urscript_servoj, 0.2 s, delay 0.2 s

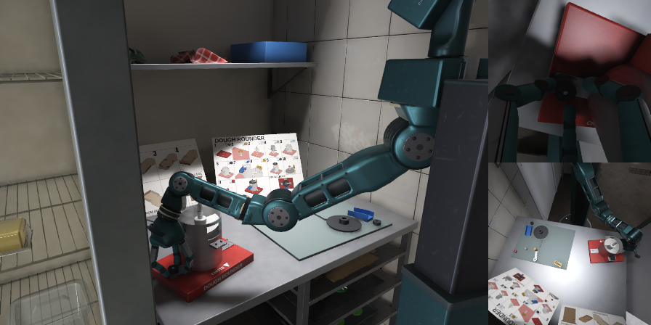R joints -62 50 58 23 -86 136, 319 516 56, 5 -12 -99, 33 -93 13, 41, tips 0 -29 153, 25 14 153, -25 14 152. Torso joints 617. Base. Camera -501 546 601, 92 -26 -29, -27 -96 -1
servoj([-1.0875, 0.8779, 1.0208, 0.4047, -1.5006, 2.3702])
rq_move(185)
set_thumb([0.000, -0.029, 0.153])
set_index([0.025, 0.014, 0.153])
set_middle([-0.025, 0.014, 0.152])
set_torso([0.617])
set_base([0.000, 0.000, 0.0000])

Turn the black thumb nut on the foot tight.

servoj([-1.1201, 1.0536, 0.6458, 0.4019, -1.3053, 2.3241])
rq_move(187)
set_thumb([0.000, -0.027, 0.152])
set_index([0.024, 0.014, 0.153])
set_base([0.000, 0.000, 0.0001])
